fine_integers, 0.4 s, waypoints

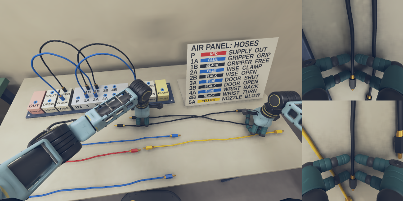R 436 -471 -8, 1 0 -100, 98 -20 1, 7, tips 19 -12 108, 19 11 108, -19 12 108, -19 -12 108. L 478 39 -8, 0 0 -100, -100 -2 0, 6, tips 19 11 108, 19 -12 108, -19 -12 108, -19 11 108. Base. Head 0 54. Camera 125 -2 643, 58 0 -81, 0 -100 0
43581,-47111,-819,24297,19888,110,695,1860,-1168,10840,1857,1147,10848,-1857,1195,10832,-1857,-1248,10823,47837,3866,-822,-22402,22008,-17,610,1857,1069,10838,1857,-1161,10836,-1857,-1155,10837,-1857,1134,10835,0,0,0,5,9488

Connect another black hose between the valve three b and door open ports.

43564,-47112,-930,24312,19892,99,0,1860,-451,10915,1857,565,10965,-1857,1128,10868,-1857,-1214,10855,47829,3906,-986,-22410,22003,7,0,1857,374,10924,1857,-515,10919,-1857,-1196,10952,-1857,1175,10950,-9,0,-2,1,9487
